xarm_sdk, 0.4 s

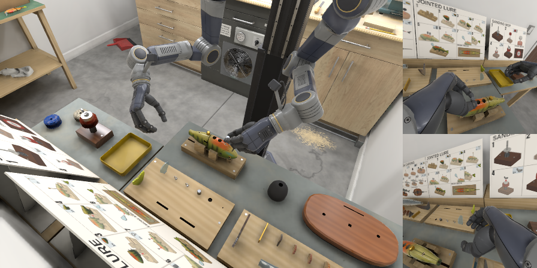R 482 -181 986, 0 75 -67, 100 0 0, 38, tips 15 20 124, 21 73 125, 4 73 125, -13 74 121, -28 76 110. L 414 50 998, 0 -74 -67, -100 1 0, 1, tips 16 -35 125, 16 -58 126, 6 -44 66, -10 -42 59, -22 -40 53. Base. Camera 878 237 1569, -56 -35 -75, -55 84 2
right.set_servo_cartesian([481.8, -180.9, 986.0, 180.0, -48.2, 89.9])
right.set_gripper_position(338)
right.move_thumb(14.8, 20.1, 124.2)
right.move_index(21.3, 73.0, 125.5)
right.move_middle(4.1, 73.4, 125.2)
right.move_ring(-12.6, 73.7, 121.5)
right.move_little(-28.0, 75.8, 109.7)
left.set_servo_cartesian([414.2, 49.6, 997.8, 180.0, -47.8, -90.3])
left.set_gripper_position(5)
left.move_thumb(16.2, -35.1, 125.1)
left.move_index(15.7, -57.5, 126.4)
left.move_middle(6.5, -43.9, 66.3)
left.move_ring(-9.6, -41.5, 58.5)
left.move_little(-21.6, -40.3, 53.3)
base.move(0.0, 0.0, 0.0)

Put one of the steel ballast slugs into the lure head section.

right.set_servo_cartesian([481.6, -181.1, 986.0, 180.0, -48.2, 89.9])
right.set_gripper_position(340)
right.move_thumb(14.8, 19.6, 124.2)
right.move_middle(3.8, 73.4, 125.3)
right.move_ring(-12.4, 72.9, 121.4)
right.move_little(-27.9, 75.9, 109.7)
left.set_servo_cartesian([413.6, 42.8, 997.3, 180.1, -43.0, -90.5])
left.set_gripper_position(0)
left.move_thumb(17.0, -43.2, 123.0)
left.move_index(16.6, -49.4, 124.0)
left.move_middle(6.4, -43.9, 67.0)
left.move_ring(-9.7, -41.7, 58.3)
left.move_little(-21.3, -40.2, 54.0)
base.move(-0.2, -0.2, 0.0)
